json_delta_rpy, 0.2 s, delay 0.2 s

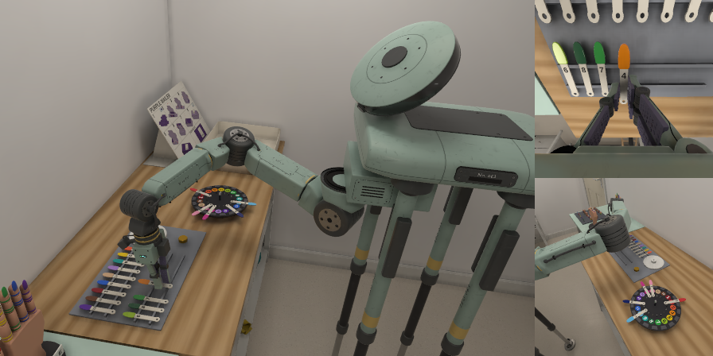R 694 172 53, -14 1 -99, -4 -100 0, 12. Base. Camera 358 928 853, 7 -86 -50, -99 -12 7

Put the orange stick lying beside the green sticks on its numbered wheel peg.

{"arm": {"position": {"x": -3.4, "y": -52.1, "z": 11.0}, "rotation": {"roll": -0.2, "pitch": -0.5, "yaw": -6.0}, "grip": 0.08}}
